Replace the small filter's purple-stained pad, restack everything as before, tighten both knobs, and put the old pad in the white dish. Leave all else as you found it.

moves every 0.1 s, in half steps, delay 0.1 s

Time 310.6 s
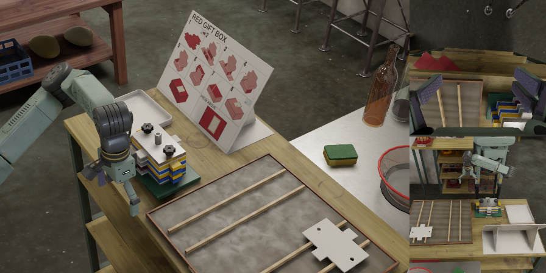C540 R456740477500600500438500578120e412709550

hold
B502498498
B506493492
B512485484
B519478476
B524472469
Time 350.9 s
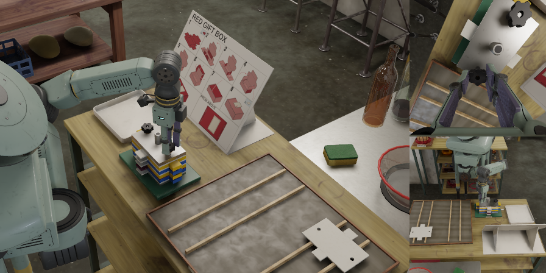C540 R483739529500600500537500593031e398710526

R536474527500556500500
R553484537500582500500e564500516
R561496544502596501500e563492509
R565500548503604499500e570500512
R565506548501604498500e564498507
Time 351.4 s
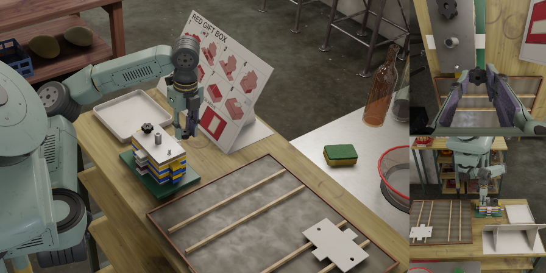C540 R496734538499600499587501549031e412710530

R556520541501604498500e552508508
R545536531503606499500e537514507
R528566520501606498500e510528512
R513590511501606498500e485536513
R503602504501606498500e476538513
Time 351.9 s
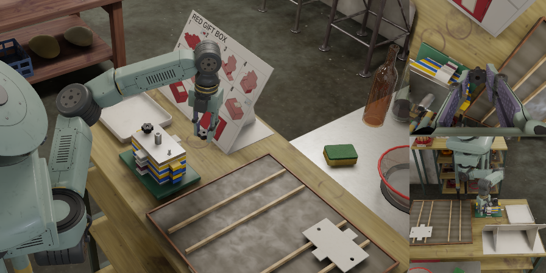C540 R507746546499600499589501455031e424713532

R500598500501598498500e479546514
R498580499498580499500e482530509
R498558499498554499500e487512503
R500538500501528498500
R500524500501508498512
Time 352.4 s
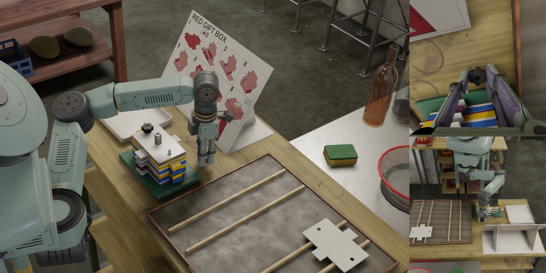C540 R507767546500600500537500407031e420722535

R500512500
hold
hold
hold
hold
R500482500
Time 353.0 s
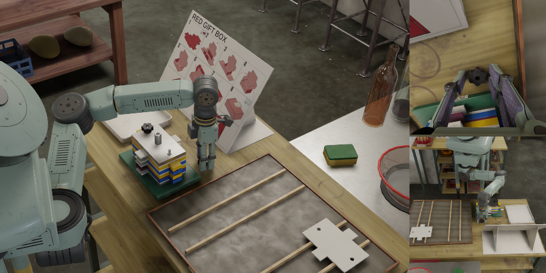C540 R508770546500600500536500407043e419723536

R500462500499506502500
R500434500499534502500
R500408500500566500500
R500390500500588500500
R496386500500600500500
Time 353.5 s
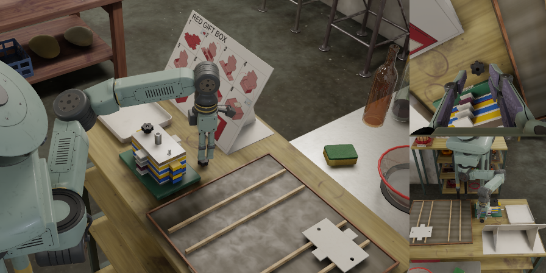C540 R507756546500600500512500401043e421718534

R481406502500604500500e502458483
R459430506502604501500e476468486
R432460511500602500500e447482489
R411486514500604500500e420494490
R401500516500604500500e407500485
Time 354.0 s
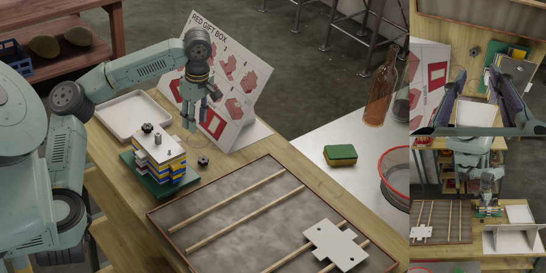C540 R499734547500600500425500433043e418710531

R397502514500604500500e408508483
R399504515499600502500e411504476
R406504514499592502500e418498471
R428502509499570502500e441498475
R455502505499546502500e464498482
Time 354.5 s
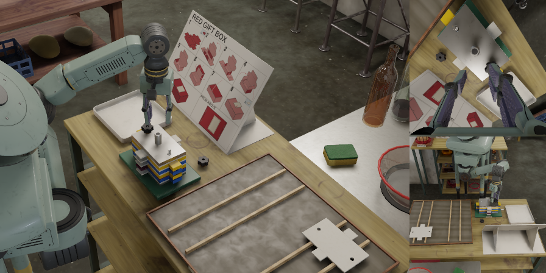C540 R472734551501600501402501520043e394711525

R481502502499522502500e485496490
hold
hold
R500500500500500500500
R500502500
R500510500
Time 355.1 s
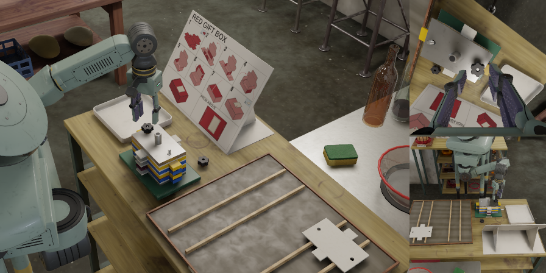C540 R466734552500600500408500540043e389710523

R502520501
R501530503
R499536502
R500534500
R500524500
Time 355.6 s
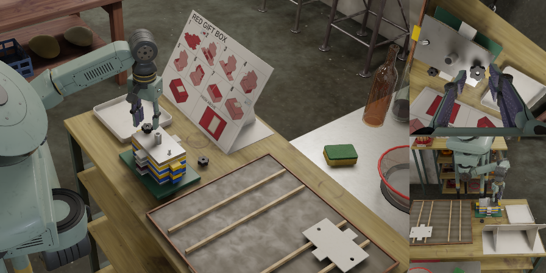C540 R466740552500600500408500540043e387714523

R501512498
hold
R500500500
R500500500500500500477
hold
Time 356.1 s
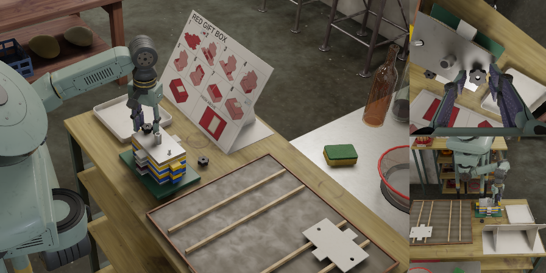C540 R466744552500600500408500540043e387715524

hold
hold
hold
hold
hold
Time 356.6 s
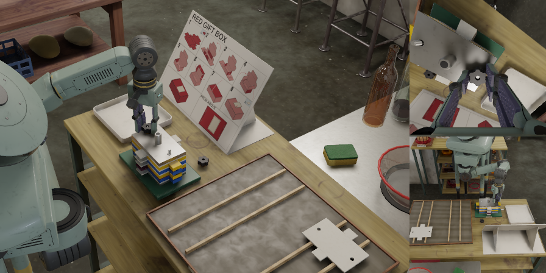C540 R466744552500600500408500540031e386715524

hold
R500500500500470500500
R500500500500434500500
R500498500500410500500
R500498500500396500500e499484493
